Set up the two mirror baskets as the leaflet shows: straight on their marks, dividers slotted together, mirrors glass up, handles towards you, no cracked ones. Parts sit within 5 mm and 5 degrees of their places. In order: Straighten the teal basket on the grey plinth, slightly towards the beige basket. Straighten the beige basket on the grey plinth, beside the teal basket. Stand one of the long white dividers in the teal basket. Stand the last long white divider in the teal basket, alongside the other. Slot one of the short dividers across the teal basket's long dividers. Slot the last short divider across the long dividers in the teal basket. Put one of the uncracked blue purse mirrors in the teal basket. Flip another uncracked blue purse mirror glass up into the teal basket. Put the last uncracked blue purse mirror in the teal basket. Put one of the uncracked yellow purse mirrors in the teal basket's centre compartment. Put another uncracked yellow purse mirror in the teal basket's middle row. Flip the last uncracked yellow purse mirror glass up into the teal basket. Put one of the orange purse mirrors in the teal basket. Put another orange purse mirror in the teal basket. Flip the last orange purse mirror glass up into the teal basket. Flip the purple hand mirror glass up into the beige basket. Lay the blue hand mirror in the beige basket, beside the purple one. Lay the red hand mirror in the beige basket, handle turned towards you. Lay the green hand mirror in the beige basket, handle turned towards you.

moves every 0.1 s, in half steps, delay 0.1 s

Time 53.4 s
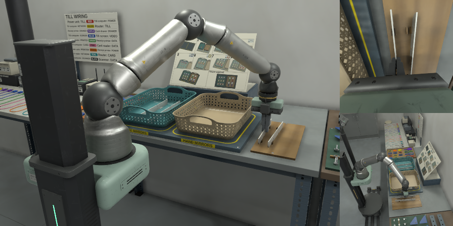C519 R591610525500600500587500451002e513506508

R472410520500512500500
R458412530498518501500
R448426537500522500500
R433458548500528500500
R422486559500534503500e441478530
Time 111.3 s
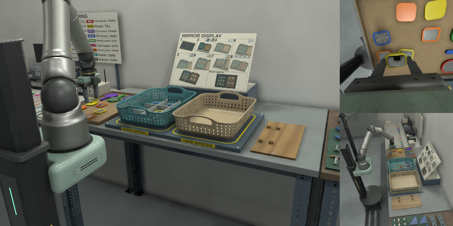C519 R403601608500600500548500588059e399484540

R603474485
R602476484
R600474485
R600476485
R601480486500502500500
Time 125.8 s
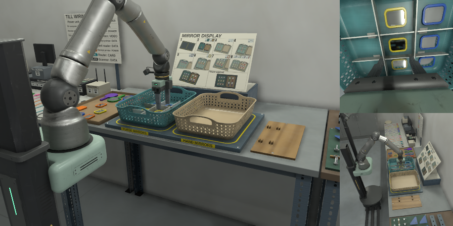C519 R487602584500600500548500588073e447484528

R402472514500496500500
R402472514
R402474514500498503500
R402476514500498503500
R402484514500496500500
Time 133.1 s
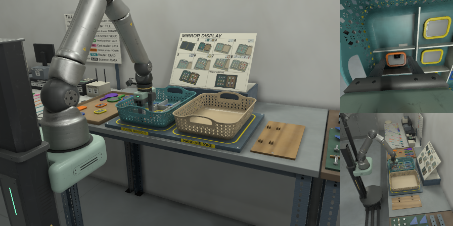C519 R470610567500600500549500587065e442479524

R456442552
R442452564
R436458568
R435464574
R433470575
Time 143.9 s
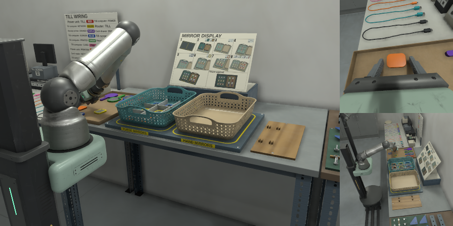C519 R379615632436565540553500585072e459519553

R500506500501500502500
hold
hold
R500500500500500500485
hold
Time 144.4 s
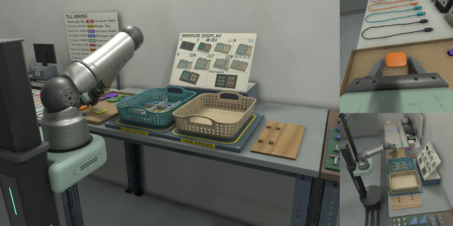C519 R378617632435564541553500585072e461522554

hold
hold
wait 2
R503468498499500498500
R511438492496500495500e466420477
R539440472490500483500
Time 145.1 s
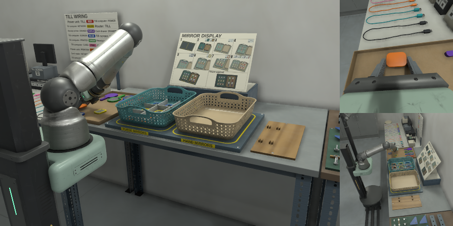C519 R380610631436566540553500585060e458514551

R567456452482498471500
R582462443478498466500
R588468441478500462500
R590470440476498460500
R592468439475498462500
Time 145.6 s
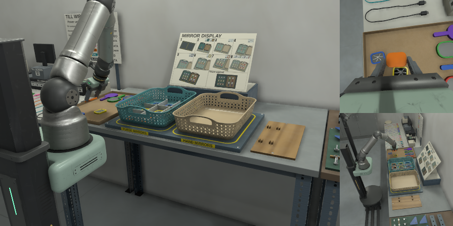C519 R402600616460589524552500586060e434485537

R593470438475500462500
R595470437476500460500
R593468438476498460500
R593466438476498460500
R594466439476498460500
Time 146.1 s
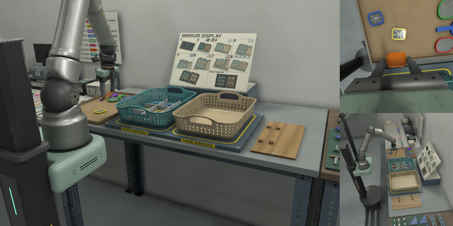C519 R425591600491599506551500586060e423476528

R593468438476498460500
R593480438476498460500
R593492438476500460500
R594508439476500460500
R594520439476498460500
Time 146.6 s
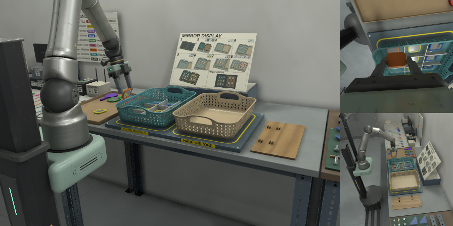C519 R453586581530594483551500586060e418473524

R593524438476498460500
R592524439476498460500
R593524441476498460500
R590524440476498460500e485536555
R588524441478498459500
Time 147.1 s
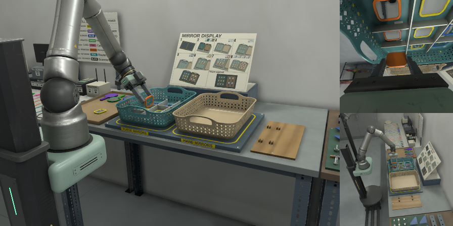C519 R476591566558574466550500587060e417478532

R582526446480498462500
R558538464484498474500
R529546482491498487500
R508530494
R502510499
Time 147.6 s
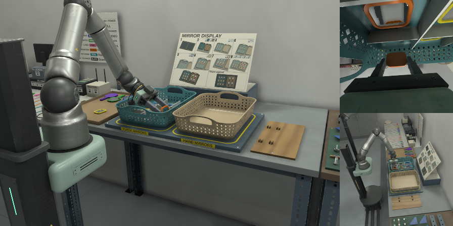C519 R491601556574553458549500587060e415491549

hold
hold
hold
R500524500
R500546500
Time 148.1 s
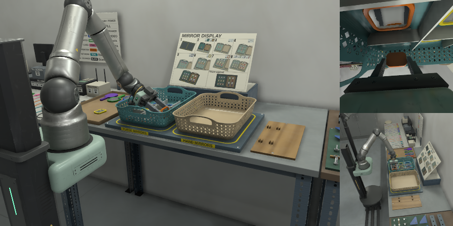C519 R491601556574553459549500587060e415491549

R497540502504500505500
R491522504508500511500
R485512506514500522500
R480512510518500532500
R481510508520500538500
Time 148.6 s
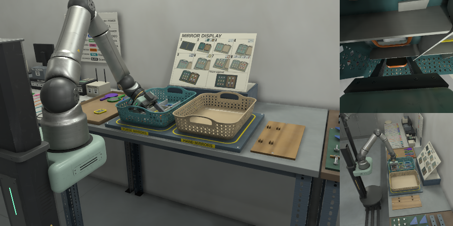C519 R489609557567564463549500587060e418493550

R483510507522500541500
R486510508523500542500
R487510507522500541500
R490510507522500541500
R492510506522500541500
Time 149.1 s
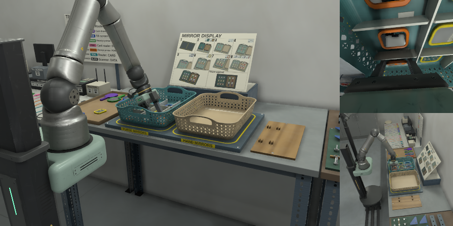C519 R484612559537590479549500587060e432483535

R495510504524500540500
R497510502522500538500
R498510501519500533500
R498508501514500527500
R498504501509500516500
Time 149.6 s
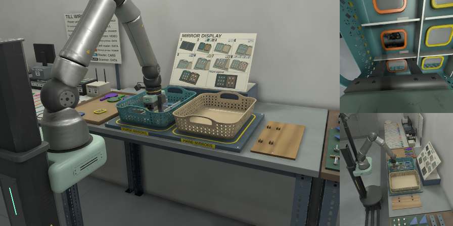C519 R483614560505600498549500587060e452481519

hold
hold
R500500500
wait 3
R500500500500500500506
hold
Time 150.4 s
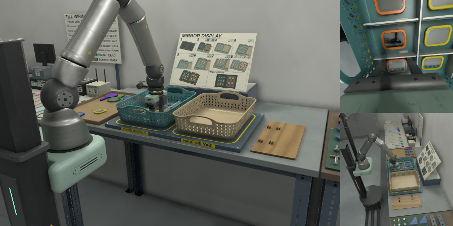C519 R483614560500600500549500587060e456481515

hold
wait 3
R498472501
R494442505500502500465
R475438528502512503500
R455450554503522508500
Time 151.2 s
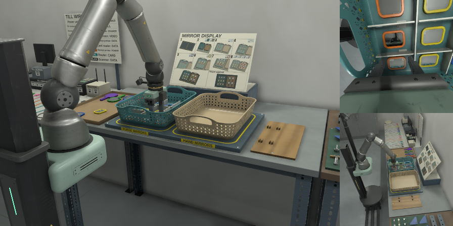C519 R482606561500600501551499586045e451477512

R443460571504528509500
R437466577506532508500
R436470578507534510500
R434472580509532509500
R437474580510532507500
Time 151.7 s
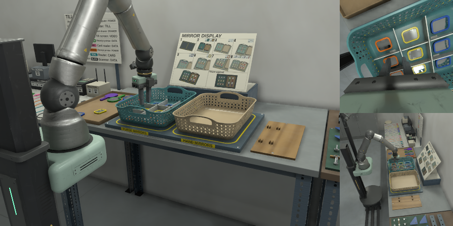C519 R467596580494600506571500570031e445476515

R435478581510534507500
R435486581509534506500
R436494583509534506500
R436502583512534506500
R436508583511534505500
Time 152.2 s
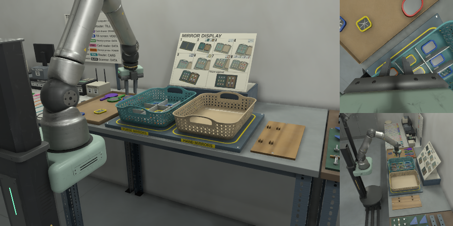C519 R449591603492598518590500544031e438477524

R436512583512532503500
R438518582512532503500
R438520579511534502500
R440520580513534501500
R440522580513532501500
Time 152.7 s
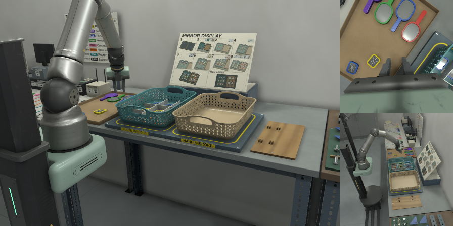C519 R432595626496595530599500513031e427483537

R441522579512532499500
R440522580512534499500
R438520579512534499500
R443522578512534496500
R444522580511534495500
